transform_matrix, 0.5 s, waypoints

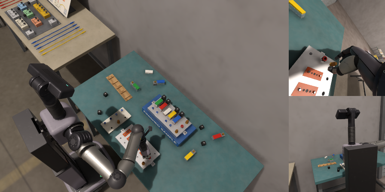R 352 -372 951, 0 0 -100, -18 -98 0, 17, tips 13 19 105, 12 61 105, 5 37 62, -9 33 56. Base. Camera 65 -663 2323, 33 39 -86, 81 -59 4
matrix: 0.983 -0.182 0.000 0.352 -0.182 -0.983 0.001 -0.372 0.000 -0.001 -1.000 0.951; gripper: 0.017; thumb: 0.013 0.019 0.105; index: 0.012 0.061 0.105; middle: 0.005 0.037 0.062; ring: -0.009 0.033 0.056
base: 0.000 0.000 0.000

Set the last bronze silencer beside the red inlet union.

matrix: 0.887 0.462 -0.004 0.406 0.462 -0.887 0.001 -0.312 -0.004 -0.003 -1.000 0.955; gripper: 0.016; index: 0.011 0.061 0.104; ring: -0.009 0.033 0.055
